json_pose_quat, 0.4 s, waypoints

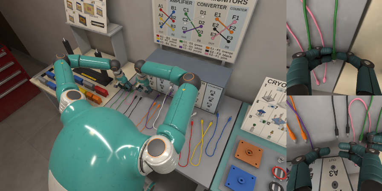R 478 127 63, 11 11 -99, -3 99 11, 18, tips 0 -18 130, 12 17 130, -12 18 131. L 478 290 0, 13 -5 -99, -11 99 -7, 9, tips 0 13 129, 12 -13 130, -12 -13 131. Base. Camera -115 -366 868, 51 43 -74, 56 -82 -10
{"right": {"position": [0.478, 0.127, 0.063], "rotation": [0.056, -0.010, 0.997, 0.056], "gripper": 0.018, "thumb": [0.000, -0.018, 0.130], "index": [0.012, 0.017, 0.130], "middle": [-0.012, 0.018, 0.131]}, "left": {"position": [0.478, 0.290, 0.000], "rotation": [0.062, -0.056, 0.996, -0.031], "gripper": 0.009, "thumb": [0.000, 0.013, 0.129], "index": [0.012, -0.013, 0.130], "middle": [-0.012, -0.013, 0.131]}, "base": [0.000, 0.000, 0.000]}

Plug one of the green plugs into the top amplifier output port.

{"right": {"thumb": [0.000, -0.018, 0.129], "middle": [-0.012, 0.018, 0.130]}, "left": {"position": [0.478, 0.290, -0.003], "rotation": [0.064, -0.059, 0.996, -0.030], "gripper": 0.004, "thumb": [0.000, 0.010, 0.127], "index": [0.012, -0.008, 0.129], "middle": [-0.012, -0.007, 0.129]}}
